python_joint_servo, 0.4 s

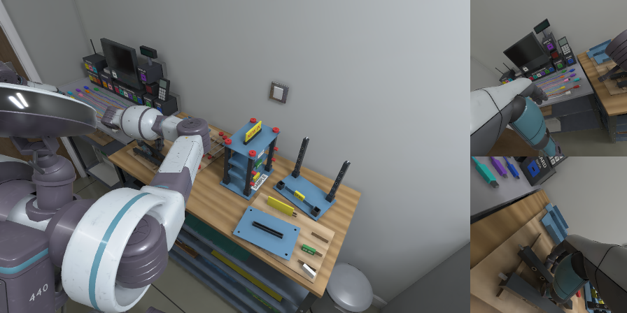R joints 110 -4 -98 77 54 -114 92, 707 160 37, -21 -42 -88, 91 -41 -2, 32, tips 21 32 153, 34 84 154, 9 85 154. L joints 57 103 -27 115 87 -53 24, 600 550 243, -1 0 -100, -100 0 1, 119, tips 21 14 152, 30 -130 154, 6 -130 154. Torso joints 434. Base. Camera -126 -452 890, 72 16 -67, 26 -96 5
right.servo_j([1.924, -0.069, -1.715, 1.343, 0.948, -1.982, 1.607])
right.gripper.move(0.032)
right.move_thumb(0.021, 0.032, 0.153)
right.move_index(0.034, 0.084, 0.154)
right.move_middle(0.009, 0.085, 0.154)
left.servo_j([0.990, 1.794, -0.476, 2.015, 1.517, -0.933, 0.423])
left.gripper.move(0.119)
left.move_thumb(0.021, 0.014, 0.152)
left.move_index(0.030, -0.130, 0.154)
left.move_middle(0.006, -0.130, 0.154)
torso.move(0.434)
base.move(0.000, 0.000, 0.000)

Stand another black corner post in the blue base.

right.servo_j([1.924, -0.067, -1.715, 1.345, 0.948, -1.981, 1.608])
right.gripper.move(0.023)
right.move_thumb(0.021, 0.037, 0.153)
right.move_index(0.034, 0.080, 0.154)
right.move_middle(0.009, 0.080, 0.154)
